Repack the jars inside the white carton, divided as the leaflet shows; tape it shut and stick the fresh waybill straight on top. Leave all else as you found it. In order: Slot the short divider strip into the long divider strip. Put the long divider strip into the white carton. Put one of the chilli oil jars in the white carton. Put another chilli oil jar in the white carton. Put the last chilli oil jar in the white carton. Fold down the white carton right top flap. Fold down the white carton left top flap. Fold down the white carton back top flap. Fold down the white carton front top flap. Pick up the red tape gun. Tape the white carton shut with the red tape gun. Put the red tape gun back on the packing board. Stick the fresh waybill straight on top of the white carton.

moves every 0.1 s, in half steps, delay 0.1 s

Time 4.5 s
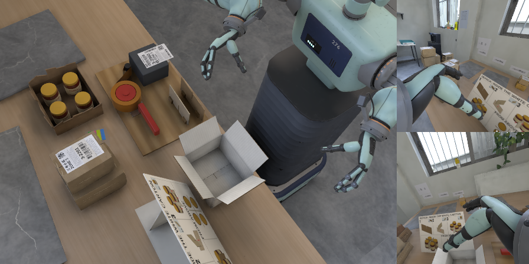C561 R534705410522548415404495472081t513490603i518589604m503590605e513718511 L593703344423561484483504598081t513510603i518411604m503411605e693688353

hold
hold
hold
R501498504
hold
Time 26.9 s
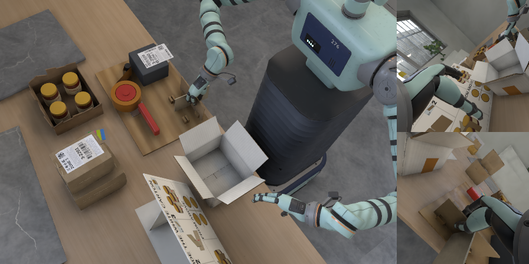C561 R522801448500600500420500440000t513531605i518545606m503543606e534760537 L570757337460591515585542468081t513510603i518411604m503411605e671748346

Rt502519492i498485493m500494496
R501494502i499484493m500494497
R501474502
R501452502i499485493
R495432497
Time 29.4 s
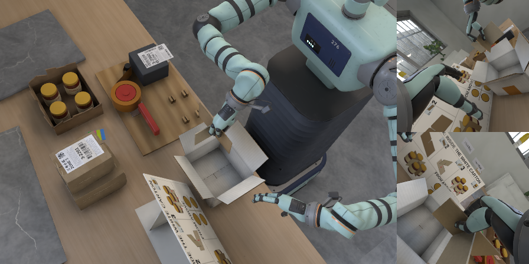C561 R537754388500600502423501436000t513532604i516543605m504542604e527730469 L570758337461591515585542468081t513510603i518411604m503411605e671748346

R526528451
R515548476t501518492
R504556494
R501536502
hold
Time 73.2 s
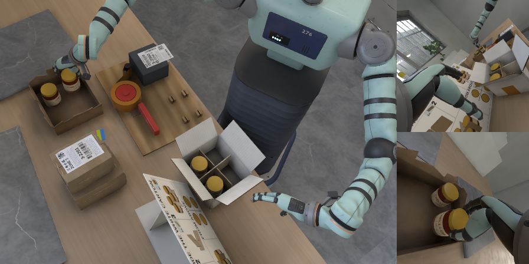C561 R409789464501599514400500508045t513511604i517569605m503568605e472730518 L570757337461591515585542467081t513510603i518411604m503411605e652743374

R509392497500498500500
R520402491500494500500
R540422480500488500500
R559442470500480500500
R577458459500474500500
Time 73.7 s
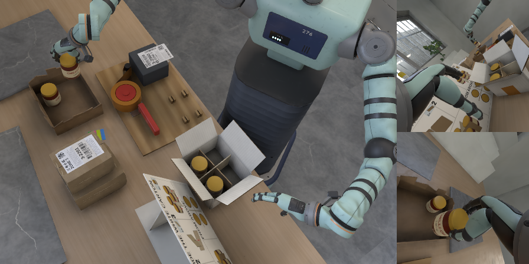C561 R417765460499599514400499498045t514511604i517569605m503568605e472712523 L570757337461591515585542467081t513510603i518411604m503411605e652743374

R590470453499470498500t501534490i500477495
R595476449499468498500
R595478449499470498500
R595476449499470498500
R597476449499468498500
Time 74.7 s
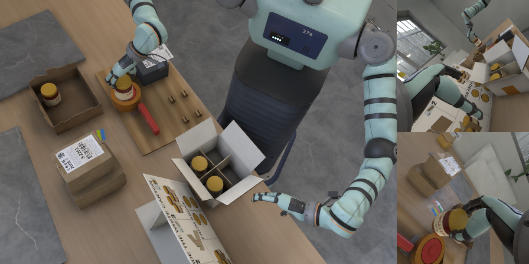C561 R466755431492599512418500443045t512510604i518569605m503568605e469716512 L570757337461591515585542467081t513510603i518411604m503411605e652743374

R596484447499468498500
R596486447499468498500e499540420
R594488447499470498500
R594490447498470501500
R594492447500470500500
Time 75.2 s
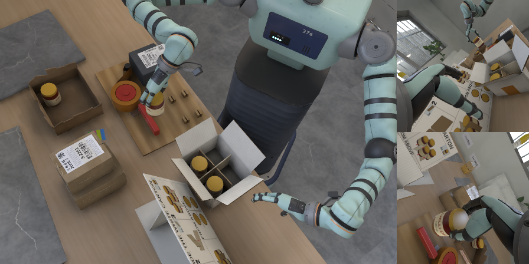C561 R489753418489599509436500424045t512510604i518569605m503568605e469723496 L570757337461591515585542467081t513510603i518411604m503411605e652743375

R594494447499470498500e522526408
R594494447499470498500e527528411
R594494447499472498500e532526413
R592494446497472499500
R592494446497470499500
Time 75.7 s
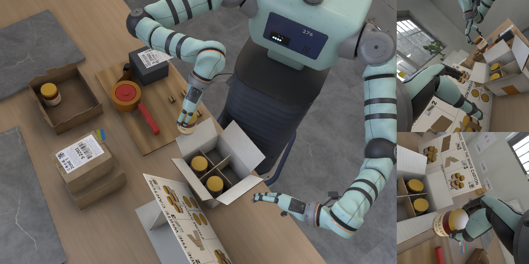C561 R517752400487599506462500408045t512511604i518569605m503568605e477730466 L570757337461591515585542467081t513510603i518411604m503411605e652743375

R592496448499470498500
R592496448499472498500e557526426
R592496448497472499500e564530432
R588498449497472499500t504534490e563526441
R582502454497472499500e559524451
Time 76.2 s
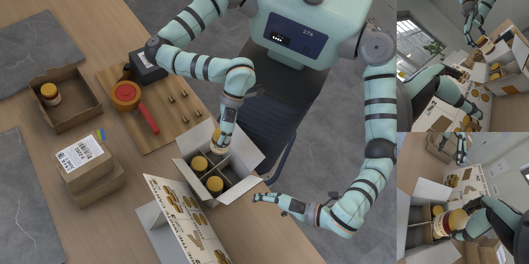C561 R542753385486599502488501401045t512510604i518569605m503568605e493734446 L570757337461591515585542467081t513510603i518411604m503411605e652743375

R563522466497480499500e547534471
R537544479497488499500e534546493
R516564492499494498500
R503572501
R497546503
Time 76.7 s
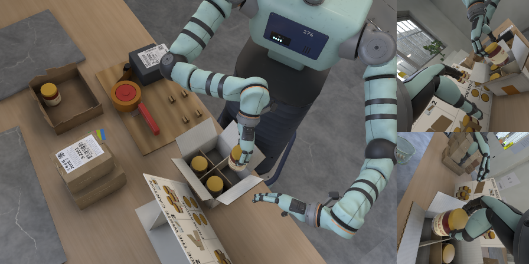C561 R552766379486599501499501400045t513510604i518569605m503568605e501746444 L570757337461591515585542467081t513510603i518411604m503411605e652743375

R497514503
hold
hold
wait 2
R497494505
R496494506
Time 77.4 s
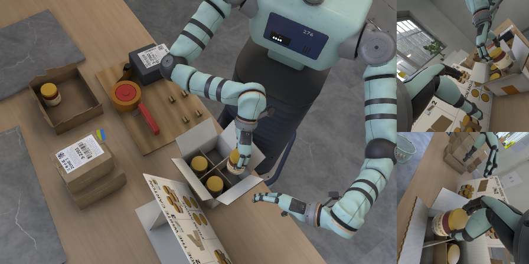C561 R552769379486599501499500400045t513510604i518569605m503568605e501747445 L570757337461591515585542467081t513510603i518411604m503411605e652743375

hold
hold
R501516502
R502540499
R502552499
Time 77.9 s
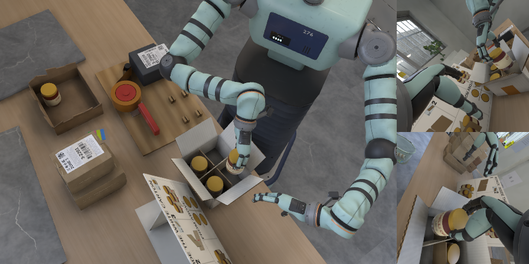C561 R551770379486599501499500400045t513510604i518569605m503568605e501748446 L570757337461591515585542467081t513510603i518411604m503411605e652743375

R501554502
R499556503498500501500
R499556504
R499552504
R501546504
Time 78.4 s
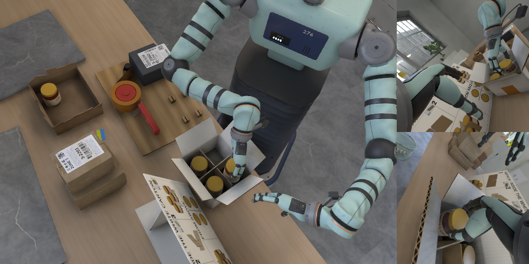C561 R551787379486599500499500400045t513510604i518569605m503568605e502756451 L570757337461591515585542467081t513510603i518411604m503411605e652743375

R501536502
R501522502t501534490i498477495m501487498
R499510504
hold
hold
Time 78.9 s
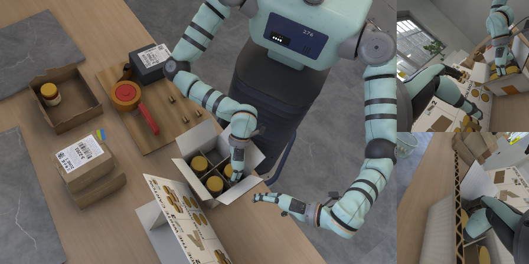C561 R551797379486599500499500400045t513510604i517569605m503568606e503760454 L570757337461591515585542467081t513510603i518411604m503411605e652743375

hold
R501496502t501518497i499488499m501493499
Rt501500500i500499500m500499500
Rt500499500i500501500m500501500
Rt500499500i500502500m500502500
Rt499499500i500502500m500503500
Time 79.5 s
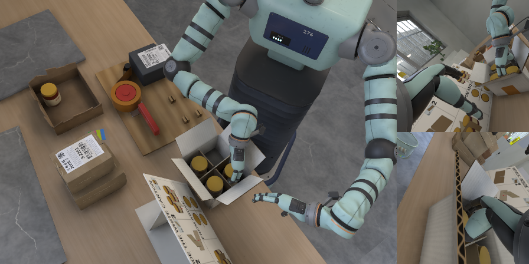C561 R551797379486599500499500400049t513508604i518570605m503569606e503760454 L570757337461591515585542467081t513510603i518411604m503411605e652743375

Rt500498500i500502500m500503500
Rt500494500i500507500m500506500
R499498503t500496500m500504500
Rt500498500i500503500m500502500
Ri500499500
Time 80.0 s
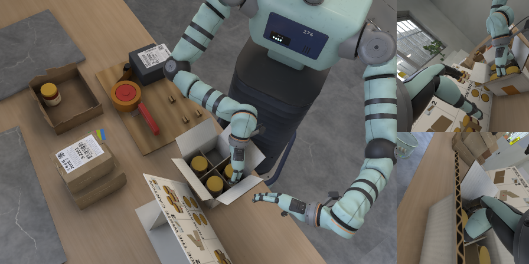C561 R551797379486599500499500400060t513503604i518578605m503575606e503760454 L570757337461591515585542467081t513510603i518411604m503411605e652743375

R501484502t500501500i500496500
R501460502
R499432503
R499406503e491460473
R497396503
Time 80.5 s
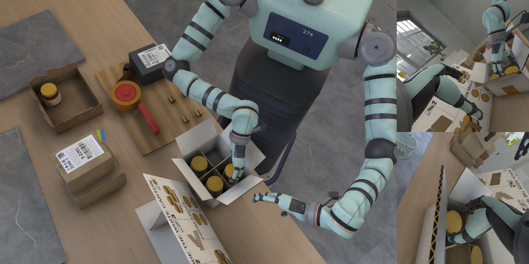C561 R551789379486599500499500400058t513504604i518574605m503575606e503757452 L570757337461591515585542467081t513510603i518411604m503411605e652743375

R492400507500502500500
R475416515500508500500
R453440524502514499500
R432464535503520501500
R416482545501526502500
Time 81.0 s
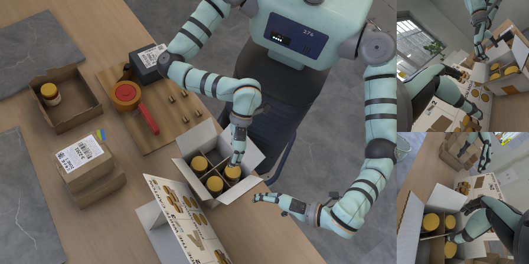C561 R546766382487599501494500400058t513504604i518574605m503574606e497747448 L570757337460591515585542467081t513510603i518411604m503411605e652743375

R405494549500528500500
R401498550502528499500
R401498550503530501500
R403498549501530502500
R403498551500530500500e462490574
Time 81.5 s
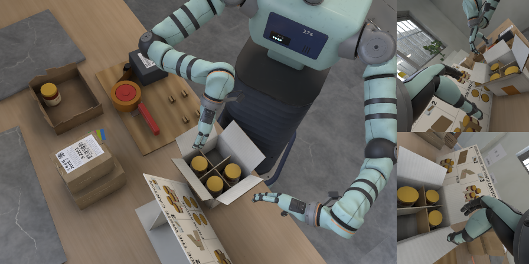C561 R518764396487599504466500406058t513504604i518574605m503574606e480742469 L570757337461591515585542467081t513510603i518411604m503411605e652743375

R403498551500530500500e468490574
R403498549503528501500e472484573
R403498549503528501500e475480571
R403498549501530502500e479480570
R403500549501530502500e484480566
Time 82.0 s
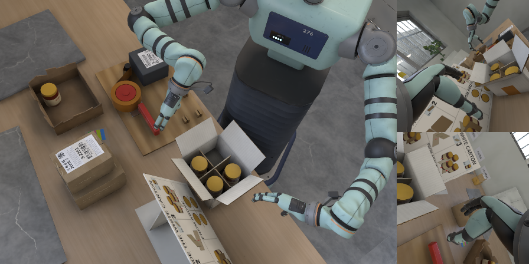C561 R494764408489599508445500417058t513504604i518574605m503574606e473738486 L570757337461591515585542467081t513510603i518411604m503411605e652743375

R404502547501530502500e489480561
R403502545501528502500e493482555
R403502545500528500500
R403504545500530500500
R403506545501530502500
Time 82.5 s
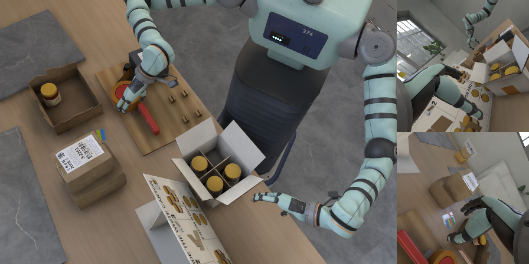C561 R467765421492599511424501435058t513504604i518574605m503574606e470732503 L570757337461591515585542467081t513510603i518411604m503411605e652743375

R405508542501530502500
R404510541501530502500
R402510541501530502500
R402510541499530503500
R402512541499530503500
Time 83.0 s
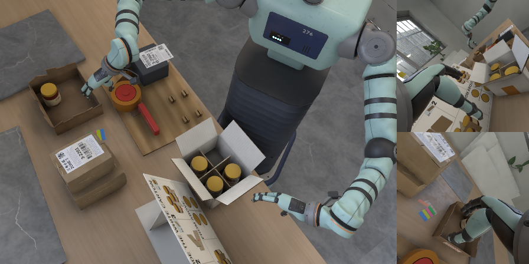C561 R437768433496599513407501462058t513504604i518574605m503574606e470728512 L570757337461591515585542467081t513510603i518411604m503411605e652743375

R404512541501530502500
R406510540501530502500
R404510541501530502500
R403512539501530502500
R409516537501528504500
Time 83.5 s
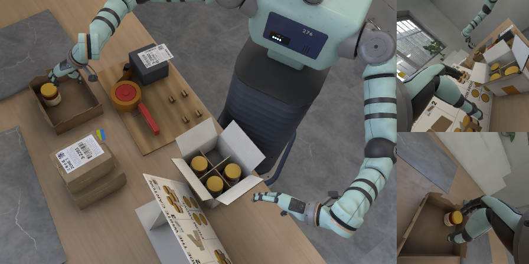C561 R412772444500599514401502487058t513504604i518574605m503574606e470730508 L570757337461591515585542467081t513510603i518411604m503411605e652743375

R418524534501526504500
R439540525501520504500
R470558512
R492550503499502504500
R502522499
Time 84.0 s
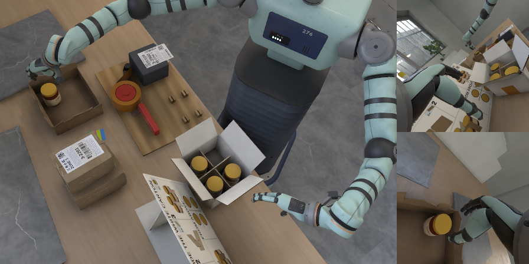C561 R392784452502599514400501508058t513504604i518574605m503574606e471735494 L570757337461591515585542467081t513510603i518411604m503411605e652743375

R506502498501500502500
hold
hold
hold
R504496501
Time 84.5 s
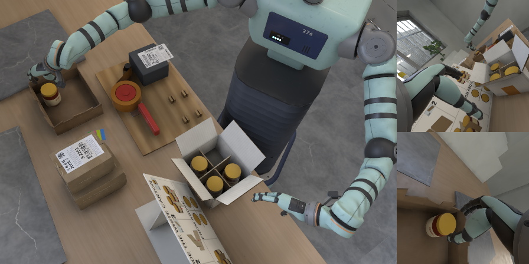C561 R392786451501599514400500508058t513504604i518574605m503574606e471735494 L570757337461591515585542467081t513510603i518411604m503411605e652743375

R506496500
R508496499
hold
hold
R503498501t500499500i500501500m500501500
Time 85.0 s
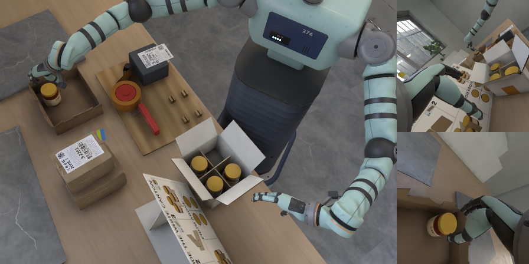C561 R393786451501599514400500508058t513504604i518574605m503574606e471736494 L570757337461591515585542467081t513510603i518411604m503411605e652743375

R501510502t500494500i500506500m500506499
R499522503
R499528504500498500500i500505500
R503530501
R503530501
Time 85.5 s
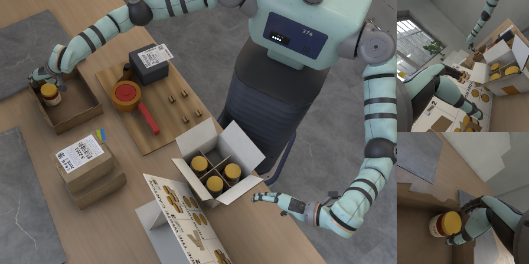C561 R392792451501599514400500507069t513499605i518580606m503580605e472737492 L570757337461591515585542467081t513510603i518411604m503411605e652743375

R503528503
R504516501
hold
hold
hold
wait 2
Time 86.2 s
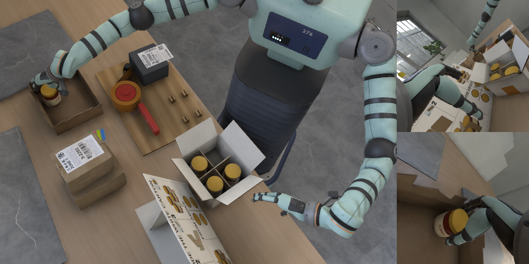C561 R392797451501599514400500507070t513498604i518581606m503580605e473740490 L570757337461591515585542467081t513510603i518411604m503411605e652743375

R503496503
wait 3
Rt500505500i500496500m500494500
hold
Rt500505500i500496500
Rt500505500i500496500m500495501
Rt500505500i500496500m500495500
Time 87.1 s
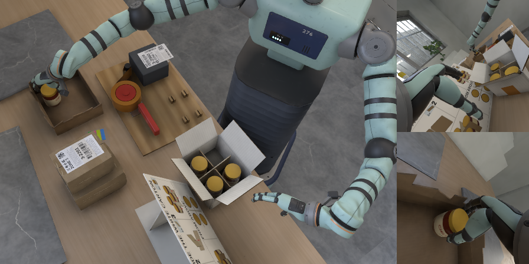C561 R392797451501599514400500507060t513503605i518577606m503575605e473740490 L570757337461591515585542467081t513510603i518411604m503411605e652743375

Rt500505500i500496500m500495500
Rt500504500i500496500m500495500
Rt500504500i500496500m500495500
Rt500504500i500496500m501500500
Rt500505500i500497500m501498500
Rt501518498i500489499m500494499
Rt502530493i500481497m500489497
R504480501t502534491i499478496m500487497
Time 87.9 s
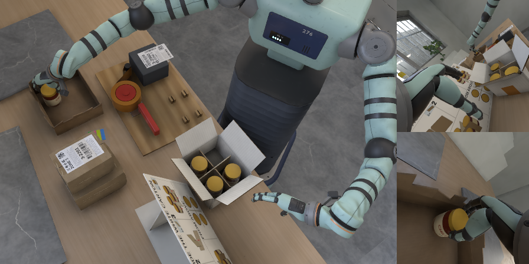C561 R392797452501599514400500507047t513510605i518570605m503569605e473740490 L570757337461591515585542467081t513510603i518411604m503411605e652743375

R504452501t503534491i499477496m501486497
R503422503t503534490i499476495
R505398503
R508390499
R516394497500498500500
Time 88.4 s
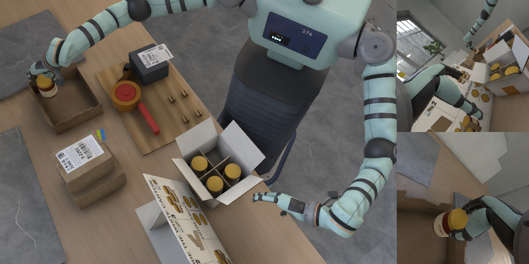C561 R392780451501599514400500507045t513511605i518570605m503568605e471735495 L570757337461591515585542467081t513510603i518411604m503411605e652743375

R532412489500490500500
R554434480500484500500e498478537
R576452475499478498500e497482541
R593466469499474498500e501488540
R602476464499472498500e502492531
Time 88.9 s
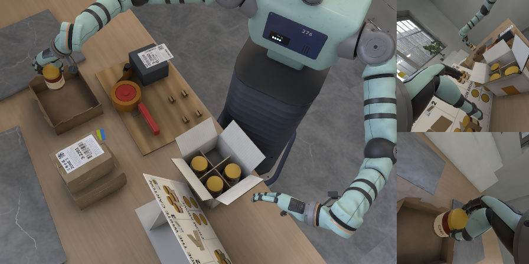C561 R406763446498599514400499493045t513511605i518570605m503568605e469728504 L570757337461591515585542467081t513510603i518411604m503411605e652743375

R605478461499470498500
R605480461499470498500
R602478459499470498500
R603478461501470497500
R603478461501470497500
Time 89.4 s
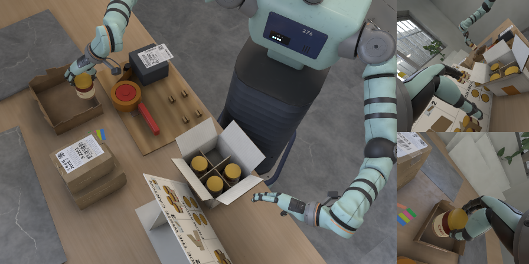C561 R436758434494599513407499463045t513511605i518570605m503568605e470724511 L570757337461591515585542467081t513510603i518411604m503411605e652743375

R603478461499470498500
R603480461499470498500
R604482463499468498500
R606482463499468498500
R606484463499468498500e499520454
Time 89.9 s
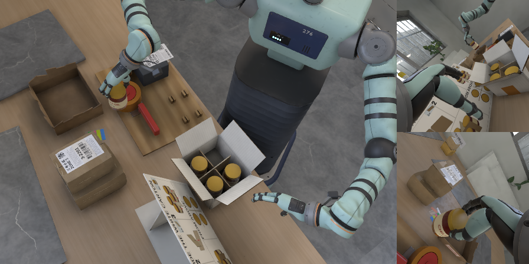C561 R463754423490599511422499438045t513511605i518570605m503568605e469725505 L570757337461591515585542467081t513510603i518411604m503411605e652743375

R604486463499466498500
R604490463501466497500
R606490463501466497500
R606490463499466498500e509520432
R606492464499464498500e514526430
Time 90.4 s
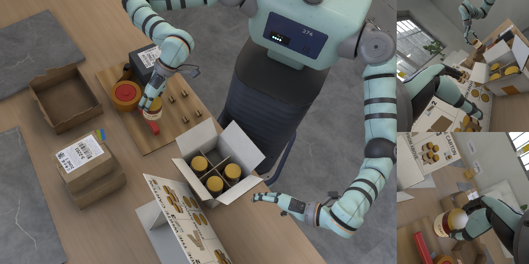C561 R488752414488599508443500418045t513511605i518570605m503568605e470728493 L570757337461591515585542467081t513510603i518411604m503411605e652743375

R606494464499464498500e520526426
R605494467499464498500
R605496467499464498500
R604496465499464498500
R602496466499464498500e542526423
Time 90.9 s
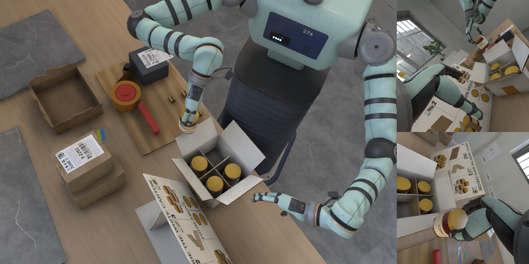C561 R516752404486599504473500404045t513511605i518570605m503568605e475733474 L570757337461591515585542467081t513510603i518411604m503411605e652743375

R599496469499466498500e547530427
R584512474499472498500e545534447
R561532482497478499500
R534556493499488498500
R513574500500496500500t504534490
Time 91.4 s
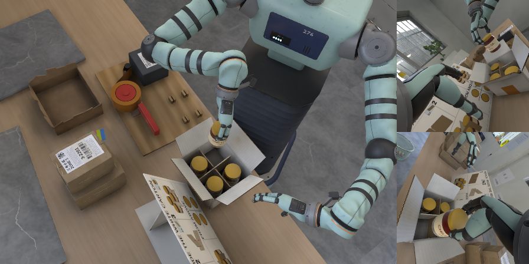C561 R538760396486599501499500400045t513511605i518570605m503568605e487744458 L570757337461591515585542467081t513510603i518411604m503411605e652743375

R503562501
R499528503
hold
hold
hold
hold
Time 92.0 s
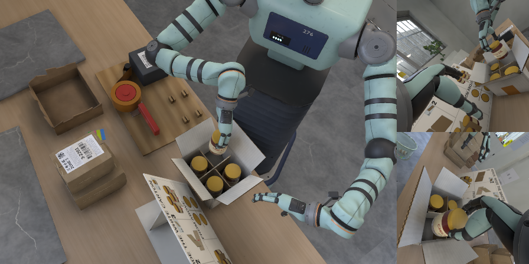C561 R538769396486599500500500400045t515511605i518570605m503567605e489750461 L570757337461591515585542467081t513510603i518411604m503411605e652743375

hold
R499498503
hold
hold
hold
R501516502t501535490
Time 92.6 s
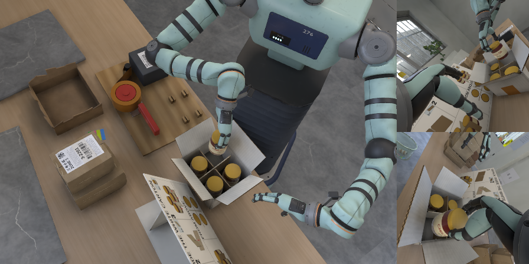C561 R538769396486599500499500400045t515511605i518570605m503567605e489750462 L570757337461591515585542467081t513510603i518411604m503411605e652743375

R502538499
R502550499
R501554502
R501556504
R501558504
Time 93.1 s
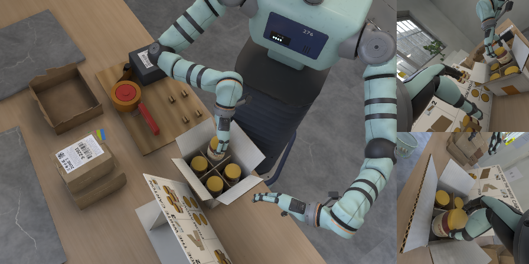C561 R538782395486599501499500400045t514511605i518569605m503568605e491759467 L570757337461591515585542467081t513510603i518411604m503411605e652743375

R501554504
R501548502
R501534502
R501522504
R501508504
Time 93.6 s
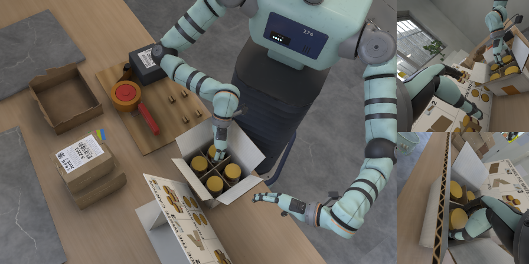C561 R538795395486599501499500400045t514511605i518569605m503568605e493763471 L570757337461591515585542467081t513510603i518411604m503411605e652743375

hold
hold
R501498502t500518497i499488499m500493499
Rt500499500i500499500m500499500
R501498502i500501500m500501500
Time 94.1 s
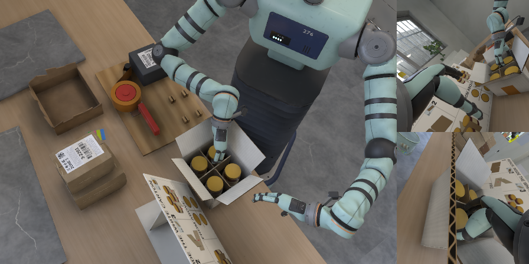C561 R538796395486599500499500400048t514509605i518570605m503568606e493764472 L570757337461591515585542467081t513510603i518411604m503411605e652743375

Rt500499500i500502500m500502500
Rt500499500i500502500m500502500
Rt500498500i500503500m500503500
Rt500492500i500507500m500507500
Rt500495500i500505500m500506500
Rt499498500i499502500m500503500
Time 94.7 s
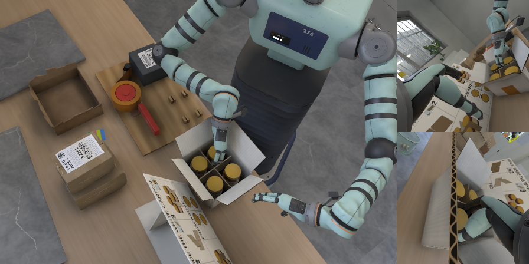C561 R538797395486599500499500400055t514506605i518575605m503572606e493764472 L570757337461591515585542467081t513510603i518411604m503411605e652743375

Ri499498500
Rt499502500i499497500
Ri500497500
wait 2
R501486502m500500499
R501468502
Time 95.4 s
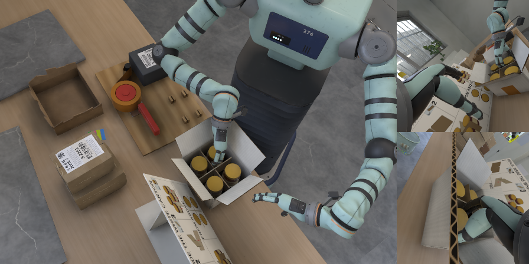C561 R538796395486599500499500400058t513504605i518574605m503575606e493764472 L570757337461591515585542467081t513510603i518411604m503411605e652743375

R501448502
R501432502m500499500
R501420502
R501416502
R501412502
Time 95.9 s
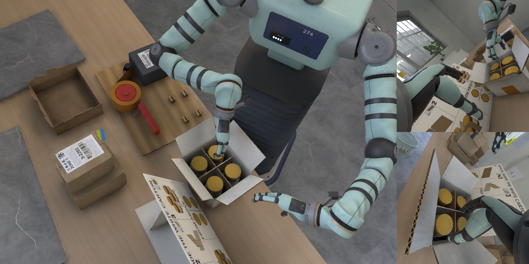C561 R538780395486599500500500400057t513504605i518574605m503574605e491759467 L570757337461591515585542467081t513510603i518411604m503411605e652743375

R501412502
R499432503
R499466503
hold
hold
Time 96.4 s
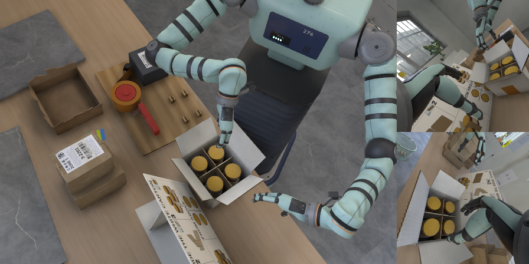C561 R538764395486599500499500400057t513504605i518574605m503574605e489748459 L570757337461591515585542467081t513510603i518411604m503411605e652743375

B500500499
B499503492
B498509478
B497515463
B496521451
R506496500 B495525441
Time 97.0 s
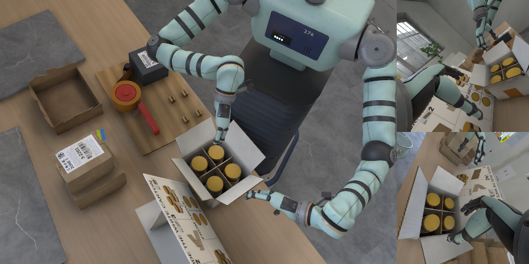C561 R535764399486599501493500400057t513504605i518574605m503574605e491748466 L564757339462591517582542462081t513510603i518411604m503411605e648743371

B495528433
B495529429
B495528431
B495526436
B495523444
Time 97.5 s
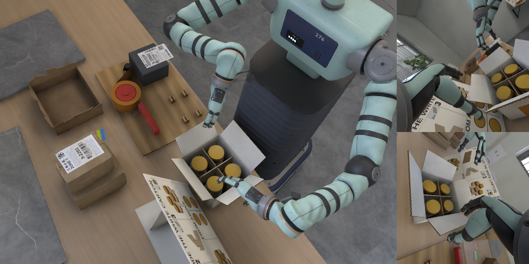C561 R531764413487599505468500405057t513504605i518574605m503574605e504748489 L543757348467591527570542443081t513510603i518411604m503411605e632743358

B496519454
B497514468
B499507483
hold
hold
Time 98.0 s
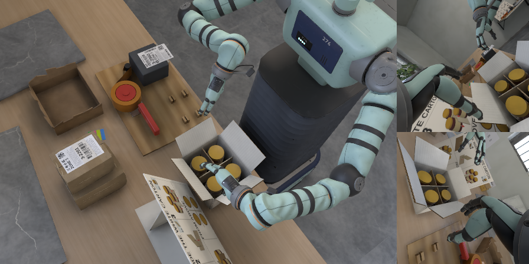C561 R529764422487599507455500411057t513504605i518574605m503574605e514748502 L532757356471591531561542433081t513510603i518411604m503411605e621743353

hold
hold
hold
hold
hold
